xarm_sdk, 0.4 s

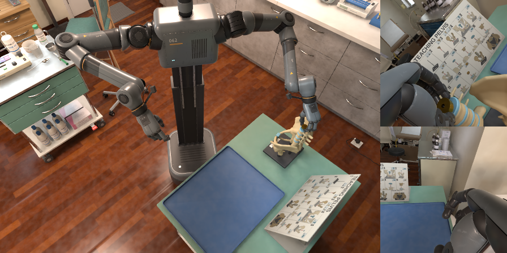R 483 -145 475, -12 45 -89, 99 15 -6, 28, tips 17 16 108, 27 77 109, 6 43 74, -13 40 67. L 421 538 295, 1 1 -100, -97 -24 -2, 20, tips 17 -29 123, 25 -66 124, 6 -65 124, -13 -40 60. Base. Camera 1100 -79 1389, -57 4 -82, 11 99 -3
right.set_servo_cartesian([482.6, -144.7, 474.7, -176.1, -27.2, 96.9])
right.set_gripper_position(245)
right.move_thumb(17.5, 15.8, 107.5)
right.move_index(26.7, 76.7, 109.2)
right.move_middle(5.6, 43.4, 74.4)
right.move_ring(-13.1, 40.3, 66.6)
left.set_servo_cartesian([420.6, 538.0, 295.2, -179.1, 0.4, -76.1])
left.set_gripper_position(176)
left.move_thumb(17.4, -29.2, 123.0)
left.move_index(25.3, -66.3, 124.2)
left.move_middle(5.6, -65.0, 123.7)
left.move_ring(-13.2, -40.1, 60.0)
base.move(0.0, 0.0, 0.0)

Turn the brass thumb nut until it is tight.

right.set_servo_cartesian([483.5, -145.0, 474.3, -176.1, -27.2, 96.9])
right.set_gripper_position(244)
right.move_thumb(17.4, 15.9, 107.5)
right.move_index(26.8, 76.5, 109.2)
right.move_middle(5.6, 43.5, 74.0)
right.move_ring(-13.2, 40.3, 66.7)
left.set_servo_cartesian([420.7, 539.4, 294.1, -179.0, -0.1, -102.6])
left.set_gripper_position(44)
left.move_thumb(17.5, -38.4, 120.9)
left.move_index(25.3, -61.5, 123.2)
left.move_middle(5.6, -61.2, 122.8)
left.move_ring(-13.2, -41.1, 58.0)
